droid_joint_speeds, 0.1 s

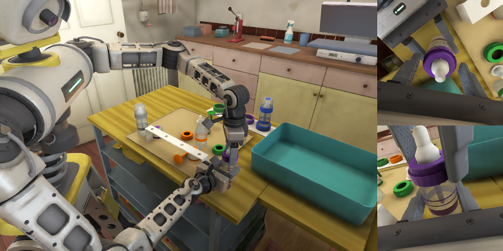R joints 24 10 -59 77 -41 -10 -112, 509 102 54, 72 67 -19, 69 -73 0, 50. L joints 85 23 -101 78 -92 77 -128, 506 99 110, 0 0 -100, 6 100 0, 68. Torso joints 459. Base. Camera 337 -503 603, 4 85 -53, 100 -6 -2

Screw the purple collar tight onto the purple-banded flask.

[0.00, 0.00, 0.00, 0.00, 0.00, 0.00, 0.00, 0.64, 0.23, 0.06, 0.11, 0.13, 0.15, 0.24, 0.03, 0.38, 0.000, 0.000, 0.000, 0.00]
